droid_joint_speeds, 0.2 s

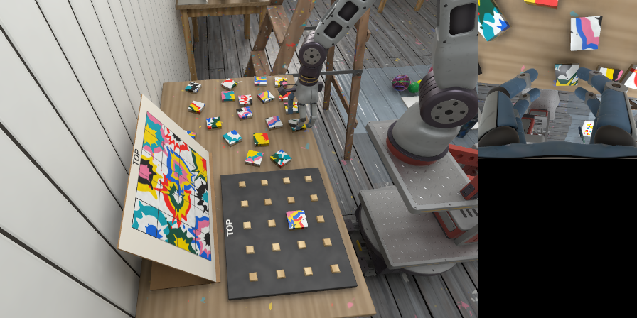R joints 25 18 136 2 26 56, 627 -150 67, 1 1 -100, 13 -99 -1, 60, tips 19 -38 147, 18 38 146, -18 38 146, -18 -38 147. Torso joints 386. Camera 896 555 746, -5 -62 -78, -100 9 -1

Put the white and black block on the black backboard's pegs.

[0.17, 0.06, -0.05, 0.00, 0.02, -0.20, 0.52, 0.000, 0.000, 0.000, 0.000, 0.000, 0.000, 0.000, 0.000, 0.000, 0.000, 0.000, 0.000, 0.000]
